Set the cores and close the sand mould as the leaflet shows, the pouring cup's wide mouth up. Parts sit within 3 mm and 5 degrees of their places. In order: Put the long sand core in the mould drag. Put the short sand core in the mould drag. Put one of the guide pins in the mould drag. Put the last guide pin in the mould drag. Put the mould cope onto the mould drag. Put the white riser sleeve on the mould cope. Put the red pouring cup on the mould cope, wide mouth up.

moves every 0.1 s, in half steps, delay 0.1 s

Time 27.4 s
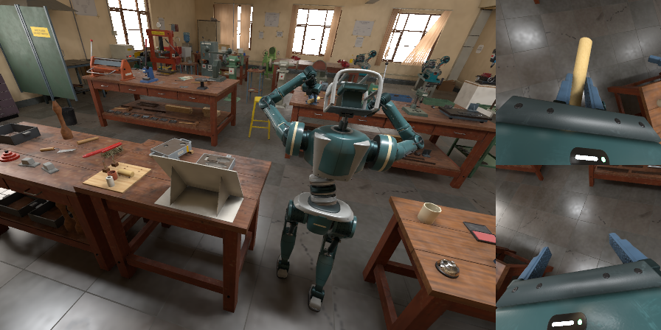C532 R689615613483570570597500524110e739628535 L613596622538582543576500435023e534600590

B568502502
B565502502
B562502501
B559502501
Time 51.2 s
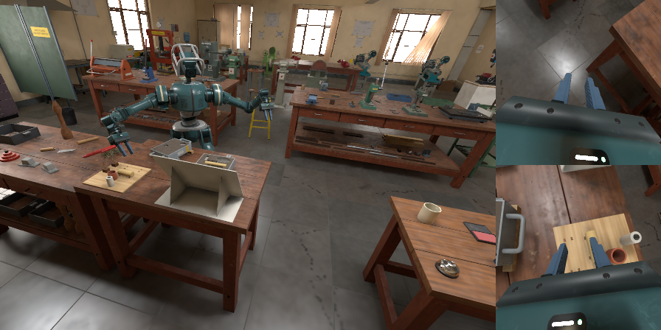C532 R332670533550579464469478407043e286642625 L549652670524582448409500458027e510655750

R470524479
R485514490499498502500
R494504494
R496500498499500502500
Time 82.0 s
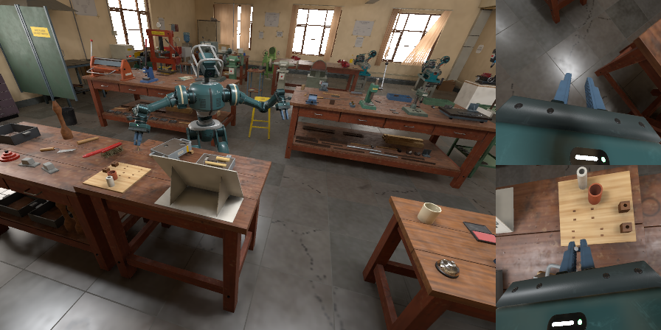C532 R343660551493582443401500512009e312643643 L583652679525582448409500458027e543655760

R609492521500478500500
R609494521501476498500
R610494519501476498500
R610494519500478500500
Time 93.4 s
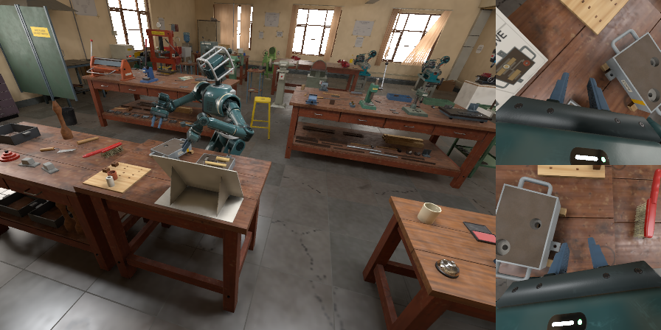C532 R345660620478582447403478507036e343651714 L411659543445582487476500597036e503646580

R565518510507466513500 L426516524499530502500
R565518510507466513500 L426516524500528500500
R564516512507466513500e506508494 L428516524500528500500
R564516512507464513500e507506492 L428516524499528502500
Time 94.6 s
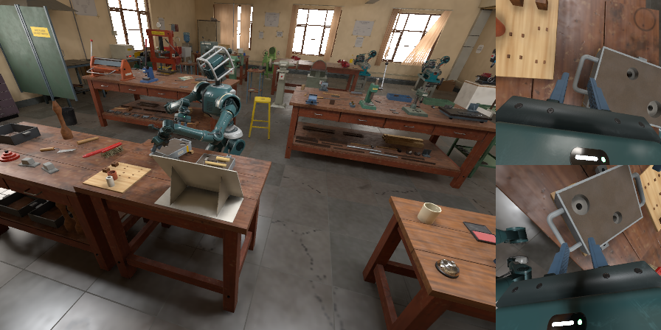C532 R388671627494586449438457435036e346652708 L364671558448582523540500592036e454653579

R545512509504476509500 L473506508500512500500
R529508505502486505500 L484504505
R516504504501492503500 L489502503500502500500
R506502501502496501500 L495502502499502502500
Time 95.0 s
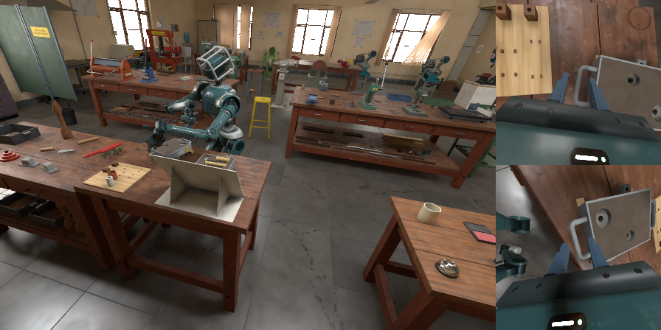C532 R397674629496588452454456423036e348651704 L357672561450582528549500587036e447651581

hold
R500500500 L500500500500500500500
hold
hold
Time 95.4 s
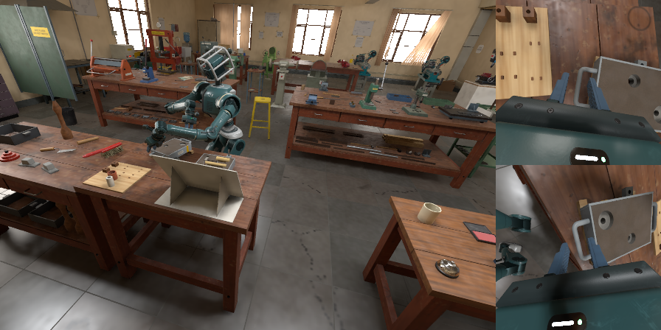C532 R398674629497588452455456422036e349651703 L356672561450582528549500587036e446651581

hold
R490526497500498500492 L506526506500498500492
R481552494 L511554508500496500500
R480558487 L508564507500496500500
R487550482e508528511 L503556504
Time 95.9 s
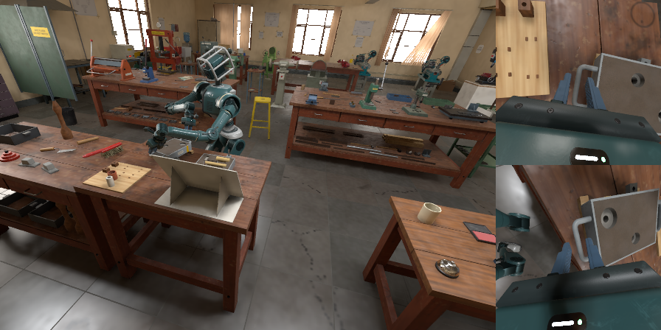C532 R396680628497588453456456422028e348653706 L357678562450582527548500588028e449654581

R492538485 L502542501
R496522491 L500526500
R497508496 L498510499
L500504500
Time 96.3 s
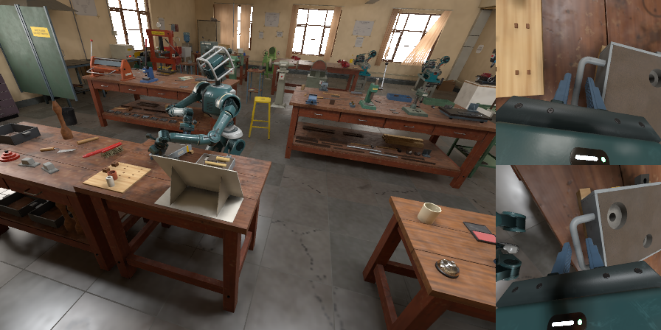C532 R394688625497588453456456421028e349658707 L358687562449582527547500588028e450658583

hold
R500500500500500500472 L500500500500500500472
hold
hold
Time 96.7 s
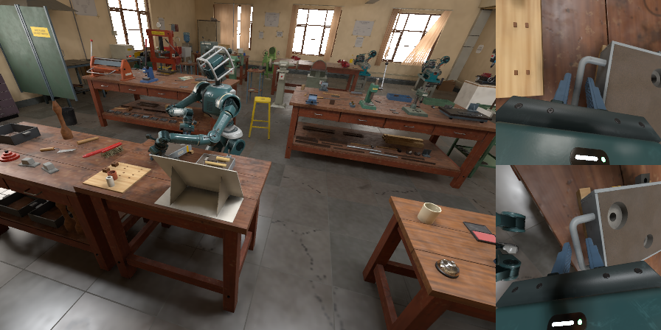C532 R394688625497588452456456422027e349658707 L358688562449582527547500588025e450658583

hold
hold
hold
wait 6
R500474500 L500474500e496496498
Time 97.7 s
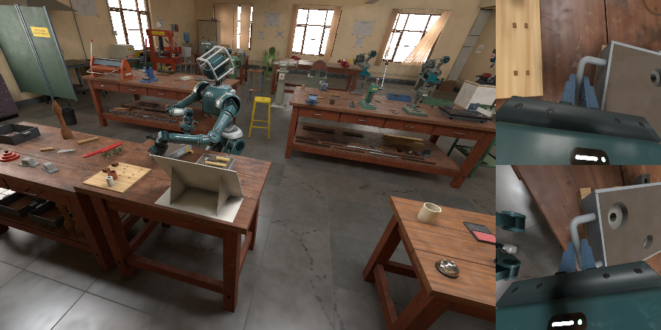C532 R394688625497588453457456421012e349658707 L358688562450582527548500588012e450658583

R500446500 L500446500e494486494
R500416500 L498414499e490472490
R500394504 L498396504
R495394509 L495394504
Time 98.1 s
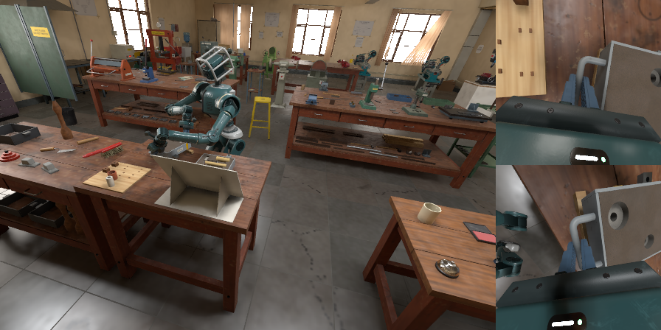C532 R393681625497589454456458421012e348654705 L358681562451583527548499588012e449656582

R486406513 L488402509501496503500
R464428528497496501500 L476422519500492504500
R444444545498490499500 L466440529502488505500
R429464555496488498500 L459460537501486503500
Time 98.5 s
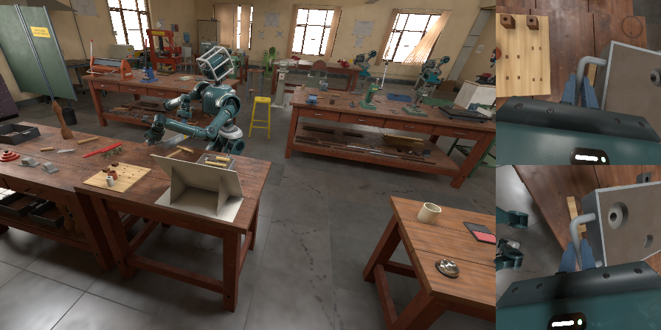C532 R390663628498588453458457420012e345644705 L355663564450583526546500589012e444648581

R423480558496488498500 L457474542501484503500
R419490561498488499500 L456486544501484503500
R420490559497488501500 L455488546502484505500
R421490557497488501500 L455488546500484504500
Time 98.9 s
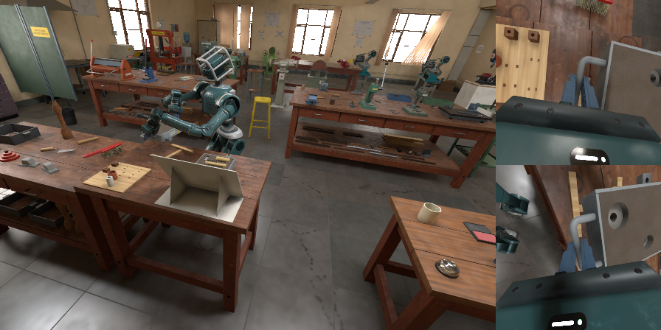C532 R373659640504588453467457416012e337644724 L345659573448583521536500593012e438647583

R421490557498488499500 L456486547501484503500
R421490557498488499500 L456486547501484503500
R420490555499490502500 L456486547501484503500e462504527
R420490555497490501500 L456488547501484503500e461502529
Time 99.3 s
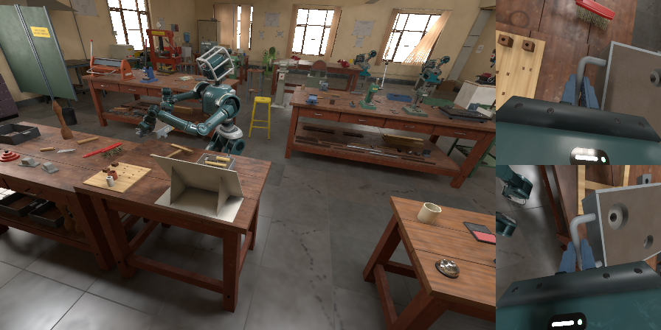C532 R355659653509588454477457413012e335645743 L335659582445582515526500597012e432647587

R419490554498488499500 L457488550501484503500
R419488554498488499500 L457488550501484503500
R420488550497490501500 L457488550501484503500
R423490549497490501500 L460488549499486502500
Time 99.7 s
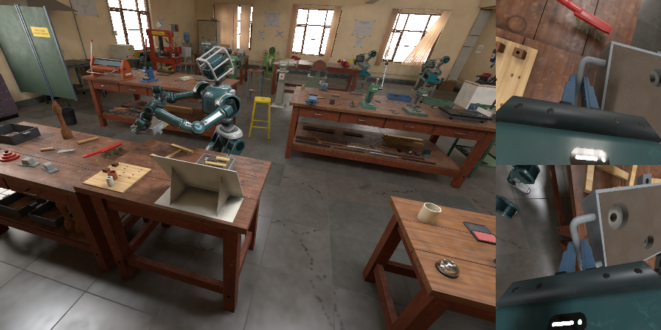C532 R337659665514588455486457411012e335644757 L324659592444582509515499599012e423647594

R428490545498490499500 L463486548499486502500
R447492535498494499500 L473490538501490503500
R469494520497496501500 L484492525501494503500
R487492507 L497492514501496503500
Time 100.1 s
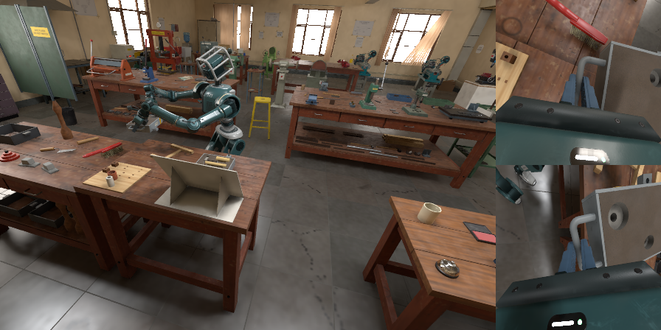C532 R320660676518588457495457410012e337642763 L315660602443582504506500600012e416644601

hold
hold
hold
R504488497 B500500502
B500499507
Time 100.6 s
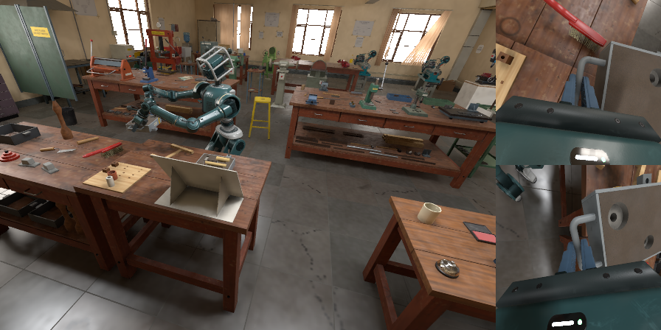C532 R319660676518588457496457410012e337642763 L314660603443582503505500600012e415644601

B501497514
B501496521
B501495529
B502494536
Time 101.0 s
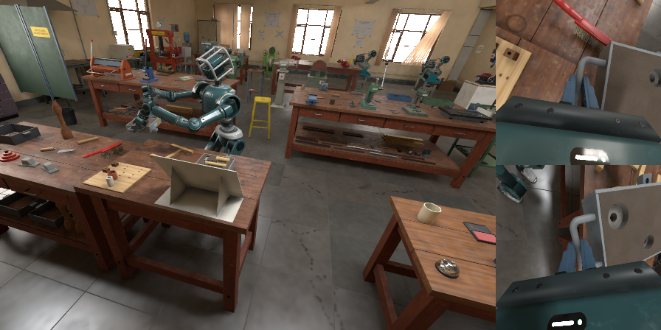C532 R319660672520588457499457410012e334642759 L317660598443582501501500600012e419644601

B503493543
B503491549
B503490555
B503490560
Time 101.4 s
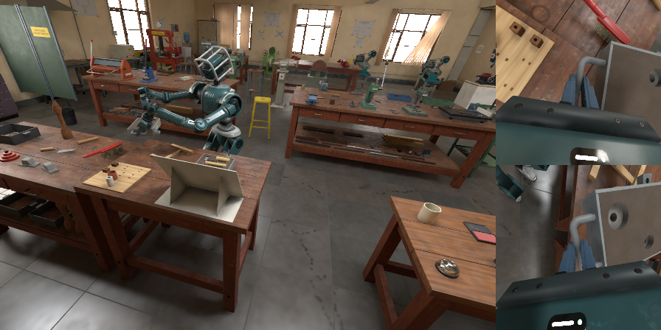C532 R322660657525588460511457410012e325642746 L329660584443582494488499599012e429644599

B503489565
B504488570
B504487573
B504487576
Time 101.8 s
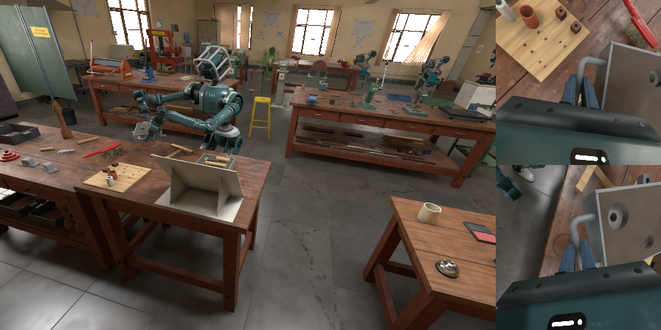C532 R329660635532588466528457414012e315642723 L351660565446582483469499595012e446644600

B505487579
B505486582
B505486582
B505486583
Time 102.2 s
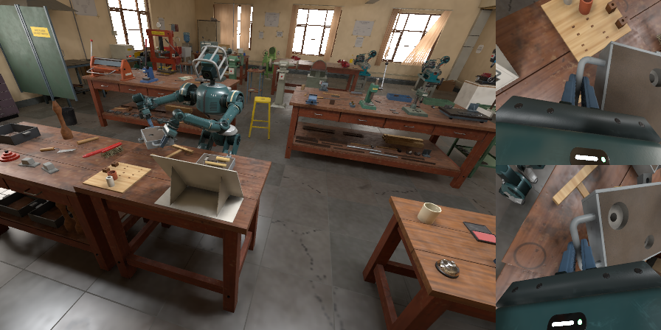C532 R344660611539588475548457423012e309642693 L382660548451582470447499585012e466644605

B505486583
B505486582
B504486580
B504486578
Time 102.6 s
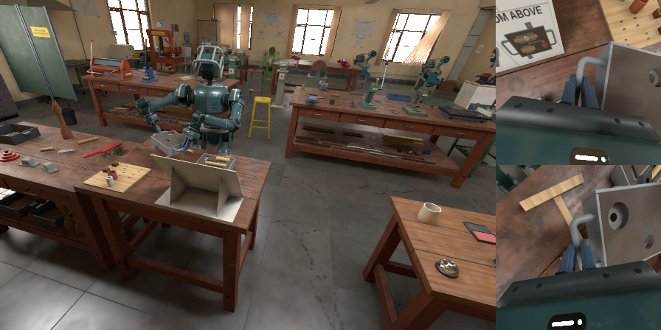C532 R365660591545588486566457438012e310642661 L418660539460582459427499569012e485644615

B504487576
B504488572
B504488568
B504489563
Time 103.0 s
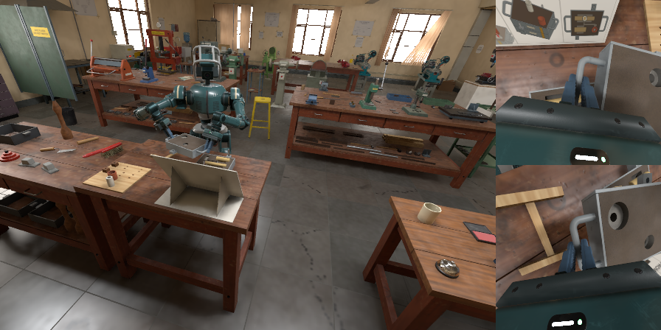C532 R388661577547588496578457455012e319642633 L451660539471582451413499550012e499644629

B504490559
B503491553
B502492547
B502493540
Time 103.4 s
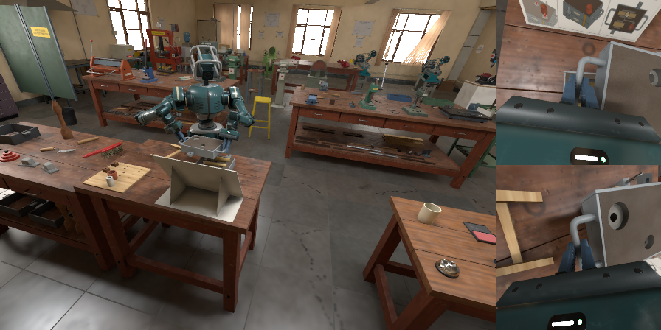C532 R408661570546588505585457470012e330642613 L477660544480582446406499534012e508644641

B502494534
B501495527
B501497519
B501498512
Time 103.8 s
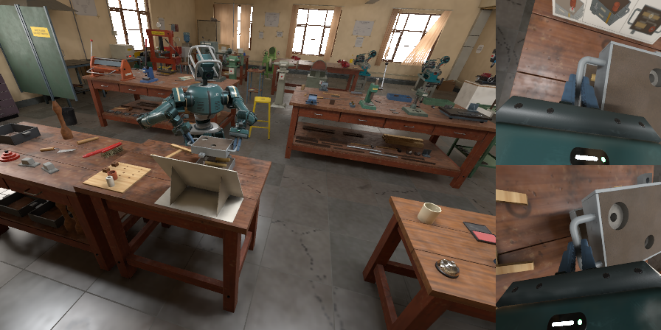C532 R420661568546588510588457479012e338642602 L492660550486582445403499523012e512644649

hold
hold
hold
hold
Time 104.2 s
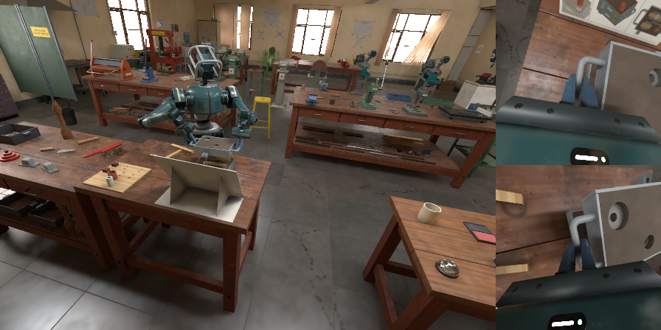C532 R423661568545588511588457481012e340642600 L494660551487582444402499521012e513644651

hold
R496498498498502499500 L498496499500500500500
R496508495 L496504491500502500500
R496508498 L497504494
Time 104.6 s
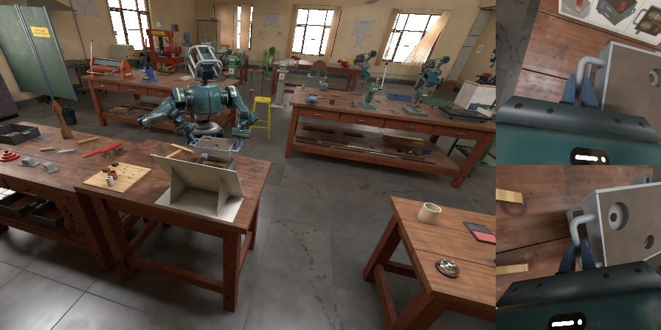C532 R422662567546588510588457481012e339642600 L494661550487582445402499522012e512644650

R499498502 L499496502
L501490507498500499500
R498488504
R498490504501500498500
